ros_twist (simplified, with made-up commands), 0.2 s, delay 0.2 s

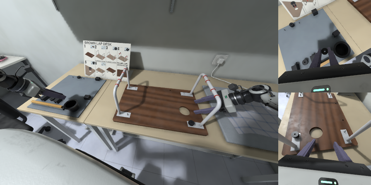R 609 -172 29, 3 67 -74, 100 -5 0, 80. L 329 628 80, 49 -9 -86, -18 -98 0, 27. Base. Head 22 45. Camera 144 31 501, 66 27 -70, 38 -93 0

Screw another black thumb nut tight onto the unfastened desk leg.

right_twist: {linear: {x: 0.000, y: 0.000, z: 0.000}, angular: {x: 0.00, y: 0.00, z: 0.00}}
right_gripper: {position: 0.080}
left_twist: {linear: {x: 0.137, y: -0.156, z: 0.155}, angular: {x: -0.02, y: 0.01, z: 0.74}}
left_gripper: {position: 0.022}
cmd_vel: {linear: {x: 0.000, y: 0.000}, angular: {z: 0.00}}
head: {pan: 0.00, tilt: 0.00}
